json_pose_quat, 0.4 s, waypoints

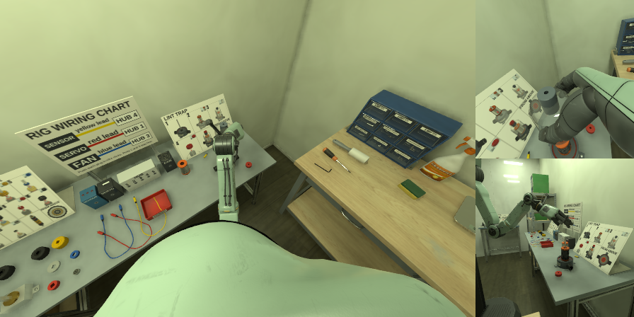R 689 -160 289, 67 25 -70, 35 -94 0, 90, tips 19 5 149, 30 117 151, 8 112 150, -13 51 68. Camera 100 -24 867, 57 -20 -80, -33 -94 0
{"arm": {"position": [0.689, -0.160, 0.289], "rotation": [0.069, -0.906, -0.166, -0.383], "gripper": 0.090, "thumb": [0.019, 0.005, 0.149], "index": [0.030, 0.117, 0.151], "middle": [0.008, 0.112, 0.150], "ring": [-0.013, 0.051, 0.068]}}

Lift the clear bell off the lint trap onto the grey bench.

{"arm": {"position": [0.695, -0.173, 0.299], "rotation": [0.071, -0.905, -0.168, -0.383], "gripper": 0.075, "thumb": [0.021, 0.023, 0.149], "index": [0.030, 0.110, 0.152], "middle": [0.008, 0.103, 0.150], "ring": [-0.013, 0.052, 0.067]}}
